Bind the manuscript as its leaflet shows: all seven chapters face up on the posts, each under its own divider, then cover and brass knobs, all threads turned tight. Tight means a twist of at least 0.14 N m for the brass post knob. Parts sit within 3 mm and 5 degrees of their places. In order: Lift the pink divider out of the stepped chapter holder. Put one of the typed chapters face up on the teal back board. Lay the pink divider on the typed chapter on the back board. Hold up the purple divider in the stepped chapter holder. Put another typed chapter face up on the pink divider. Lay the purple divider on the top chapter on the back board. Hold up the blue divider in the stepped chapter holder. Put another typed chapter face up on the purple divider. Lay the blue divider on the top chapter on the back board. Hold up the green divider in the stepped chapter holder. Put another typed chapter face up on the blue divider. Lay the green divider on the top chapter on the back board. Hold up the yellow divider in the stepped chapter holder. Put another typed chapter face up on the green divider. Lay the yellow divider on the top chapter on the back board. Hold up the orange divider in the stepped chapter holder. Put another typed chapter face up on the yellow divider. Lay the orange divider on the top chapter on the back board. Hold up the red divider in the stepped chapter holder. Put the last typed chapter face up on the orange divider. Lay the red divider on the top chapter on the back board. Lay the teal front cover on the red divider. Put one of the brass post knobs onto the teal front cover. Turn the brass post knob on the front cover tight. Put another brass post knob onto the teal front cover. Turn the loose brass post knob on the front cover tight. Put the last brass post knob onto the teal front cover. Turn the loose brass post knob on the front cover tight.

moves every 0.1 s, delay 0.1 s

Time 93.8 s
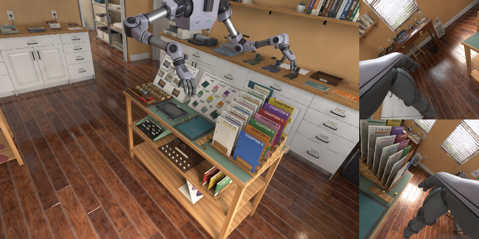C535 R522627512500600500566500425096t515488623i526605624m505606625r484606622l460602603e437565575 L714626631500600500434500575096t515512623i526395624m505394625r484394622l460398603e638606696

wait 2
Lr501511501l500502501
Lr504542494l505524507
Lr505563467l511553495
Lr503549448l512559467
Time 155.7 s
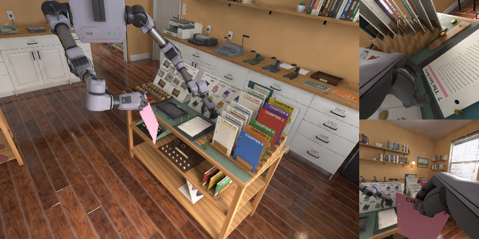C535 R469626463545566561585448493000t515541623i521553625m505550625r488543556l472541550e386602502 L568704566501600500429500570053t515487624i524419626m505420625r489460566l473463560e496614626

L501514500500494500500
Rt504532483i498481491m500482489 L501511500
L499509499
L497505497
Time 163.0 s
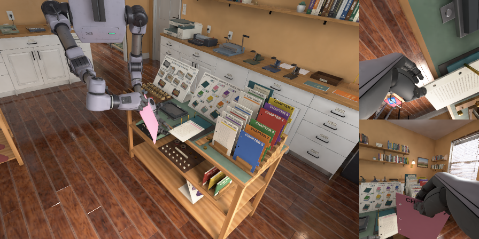C535 R469626463545566561585448493000t515541623i521552625m505550625r488543556l472541550e386602502 L501714527579523443518403487018t515470624i522436625m505437625r489460566l473462559e433637608

L508500495
L505500497
hold
hold
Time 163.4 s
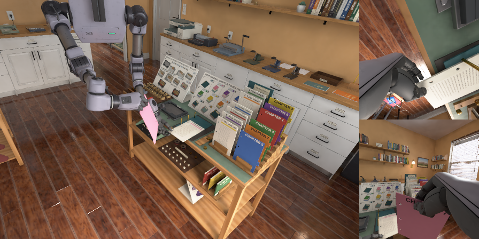C535 R469626463545566561585448493000t515541623i521552625m505550625r488543556l472541550e386602502 L503714525579523443519403487018t515470624i522436625m505437625r489460566l473462559e435638605

Lt500498500m500502500
Lt500495500i500504500m500505500
Lt500495500m500505500
Lt500495500i500504500m500505500
Lt500495500i500504500m500505500
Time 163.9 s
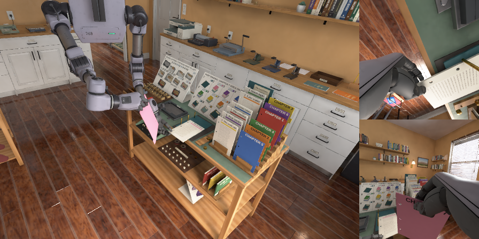C535 R469626463545566561585448493000t515541623i521552625m505550625r488543556l472541550e386602502 L503714525579523443519403487010t515466625i522440625m505442625r489460566l473462559e435638605

Lt500495500i500504500m500505500
Lt500495500i500504500m500505500
Lt500499500i500504500m500502500
Lt500500499i500504500m500500499
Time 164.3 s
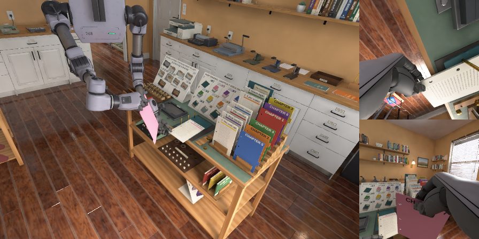C535 R469626463545566561585448493000t515541623i521552625m505550625r488543556l472541550e386602502 L503714525579523443519403487003t515462625i521444625m505446626r489460566l473462559e435638605

Li500505500
Lt502482494i500505497m500508496r500500498l500500499
Lt504469487i499511494m500515493r500500497l500500497
Lt506461480i499516491m500519490r500500497
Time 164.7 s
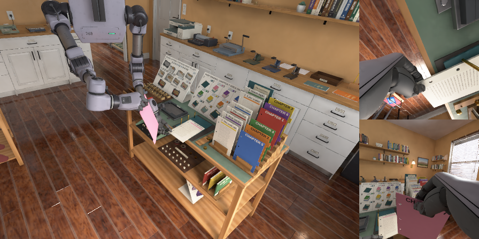C535 R469626463545566561585448493000t515541623i521552625m505550625r488543556l472541550e386602502 L503714525579523443519403487000t515462624i521448625m505447625r489460566l473462559e435638605

Lt506464481m500520489r500500497l500500498
Lm500520488r500500497l500500498
Lr500500497l500500498
Lr500500497l500500498
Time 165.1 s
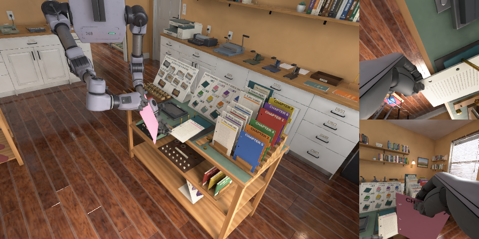C535 R469626463545566561585448493000t515541623i521552625m505550625r488543556l472541550e386602502 L503714525579523443518403487000t514459624i521447625m505447626r489460561l473462556e435638605

hold
L500500500499500500500r500499497l500499498
L501496499498500497500
L501491498496500495500
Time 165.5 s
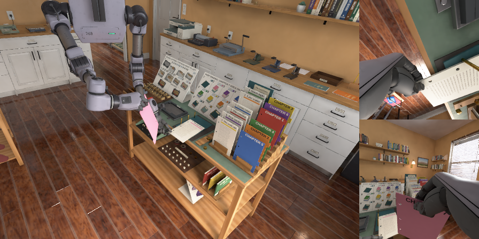C535 R469626463545566561585448493000t515541623i521552625m505550625r488543556l472541550e386602502 L503713525579522443518402487000t514459624i521447625m505447626r488459558l473462553e436638605

L502486498495500494500m500520487r500499499l500499498
L503482498496500494500
L503478500497500495500
L503476501498500497500
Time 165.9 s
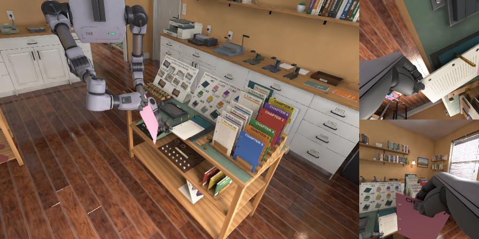C535 R469626463545566561585448493000t515541623i521552625m505550625r488543556l472541550e386602502 L504707524581512442510401493000t515459624i521447625m505448625r488458556l472461551e435637608

L503474503498500498500
Ri498480490 L503474502498500498500m500517490r500499499l500499500
L503478502499500498500
L502482501
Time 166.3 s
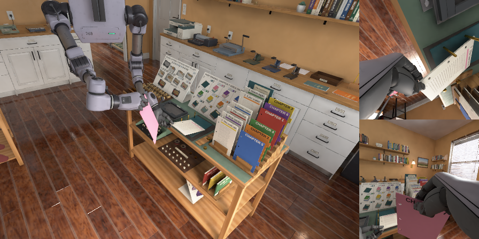C535 R469626463545566561585448493000t515541623i521552625m505550625r488543556l472541550e386602502 L506696525581508442507400496000t516459624i521446625m505450624r488457556l472460551e433636613

L501490501i498519491
L501496500499499499500
hold
L501500500500500499500
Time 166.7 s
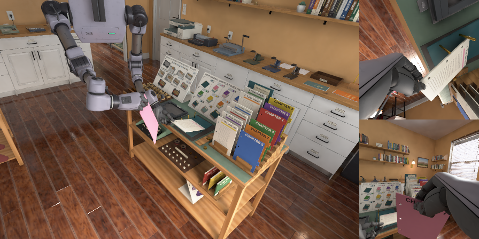C535 R469626463545566561585448493000t515541623i521552625m505550625r488543556l472541550e386602502 L506693525581507442507400496000t516459624i521446625m505450624r488457555l472460551e432636614

L500499500501500499500
L500497500504500498500
L501494500506500498500t503464481m500515491
L501492500509501498500
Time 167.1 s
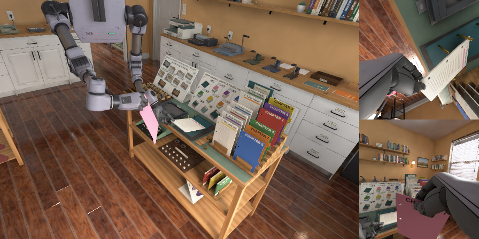C535 R469626463545566561585448493000t515541623i521552625m505550625r488543556l472541550e386602502 L506692526581508442505400493000t516459624i521446625m505450624r488457555l472460551e432636614

L501491501511501498500
L501491501512500497500
L502491502512500497500
L505493507511500497500
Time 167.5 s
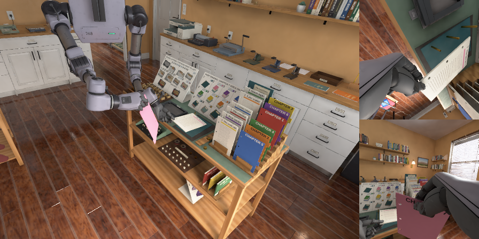C535 R469626463545566561585448493000t515541623i521552625m505550625r488543556l472541550e386602502 L507689526581514443502402479000t516459624i521446625m505450624r488457555l472460551e430636611

L507496512510500497500
L509501517508500498500
L510504520505500499500
L511506521503500499500t502465481
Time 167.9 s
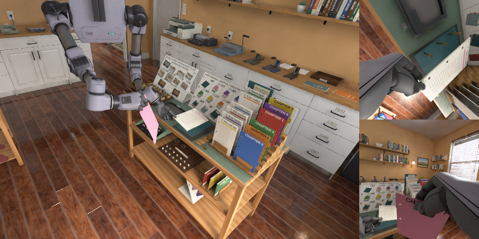C535 R469626463545566561585448493000t515541623i521552625m505550625r488543556l472541550e386602502 L510688531581519445498406465000t516459624i521446625m505450624r488457555l472460551e431636612

L511507521502500499500
L510507519502500499500
L509507517503500499500
L506508512
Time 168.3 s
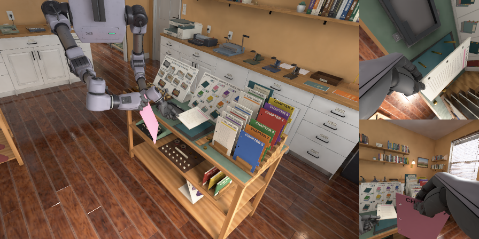C535 R469626463545566561585448493000t515541623i521552625m505550625r488543556l472541550e386602502 L514691540581520445497408462000t516459624i521446625m505450624r488457555l472460551e435635618

L503508506
L501508502
L500507500
L500504500
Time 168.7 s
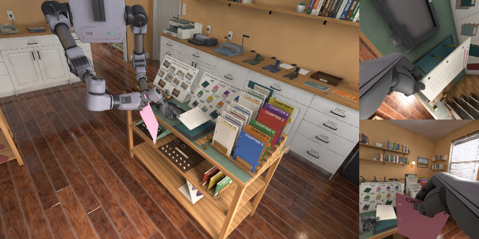C535 R469626463545566561585448493000t515541623i521552625m505550625r488543556l472541550e386602502 L516694542581521446497408461000t516459624i521446625m505450624r488457555l472460551e438635620

hold
L500500500
hold
hold
L501501500
